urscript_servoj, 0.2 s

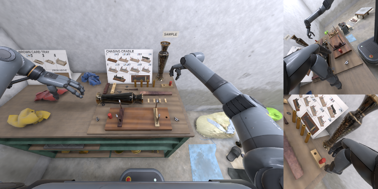R joints 57 44 -41 64 68 -59 -4, 759 -262 137, -1 0 -100, 90 43 0, 39, tips 16 19 124, 26 74 124, 6 74 125, -13 40 66. L joints 9 70 15 108 110 -99 -53, 458 377 235, -1 -1 -100, -17 99 -1, 96, tips 17 13 122, 29 -106 123, 6 -107 125, -18 -107 121. Torso joints 626. Base. Head 0 47. Camera 130 0 600, 68 0 -73, 0 -100 0
servoj([1.0009, 0.7749, -0.7210, 1.1092, 1.1921, -1.0334, -0.0745]) # right
rq_move(152) # right
set_thumb([0.016, 0.019, 0.124]) # right
set_index([0.026, 0.074, 0.124]) # right
set_middle([0.006, 0.074, 0.125]) # right
set_ring([-0.013, 0.040, 0.066]) # right
servoj([0.1603, 1.2185, 0.2663, 1.8822, 1.9273, -1.7229, -0.9244]) # left
rq_move(0) # left
set_thumb([0.017, 0.013, 0.122]) # left
set_index([0.029, -0.106, 0.123]) # left
set_middle([0.006, -0.107, 0.125]) # left
set_ring([-0.018, -0.107, 0.121]) # left
set_torso([0.626])
set_base([0.000, 0.000, 0.0000])
set_head([0.0012, 0.8213])

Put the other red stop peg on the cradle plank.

servoj([0.9968, 0.7633, -0.7255, 1.0876, 1.1849, -1.0133, -0.0840]) # right
set_middle([0.006, 0.075, 0.125]) # right
set_ring([-0.013, 0.041, 0.066]) # right
set_base([0.000, 0.000, 0.0003])
